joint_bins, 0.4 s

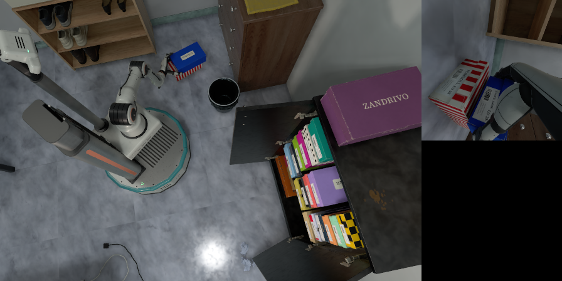R joints -35 101 63 34 -60 -60, 708 326 125, 81 -32 -49, 37 93 0, 136, tips 24 -18 173, 30 153 174, 6 152 175, -18 158 166, -40 149 145. Torso joints 176. Base. Camera -12 -738 1987, 19 21 -96, 63 -78 -5

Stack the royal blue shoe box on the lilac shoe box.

129 95 171 127 116 136 251 127 127 128 127 127 129 128 128 128 128 128 128 128 128 128 128 128 128 128
